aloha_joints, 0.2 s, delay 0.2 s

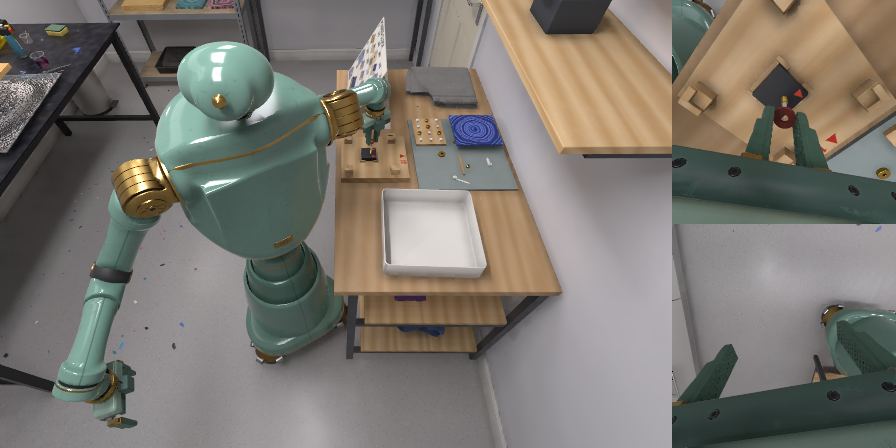R joints -7 34 28 108 90 -138 -39, 299 -505 843, 0 -1 -100, -98 17 0, 110. L joints -51 -12 89 128 105 -129 -20, -120 480 907, -1 1 -100, -1 100 1, 22. Torso joints 354. Base. Camera 697 -130 1797, -51 28 -82, 50 87 -2
[-0.890, -0.203, 1.554, 2.227, 1.835, -2.260, -0.351, 0.20, -0.120, 0.602, 0.484, 1.889, 1.576, -2.404, -0.683, 1.00, 0.354, 0.000, 0.000, 0.000]

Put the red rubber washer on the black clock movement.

[-0.863, -0.206, 1.548, 2.213, 1.798, -2.253, -0.373, 0.17, -0.120, 0.602, 0.484, 1.889, 1.576, -2.404, -0.683, 1.00, 0.354, 0.000, 0.000, 0.000]
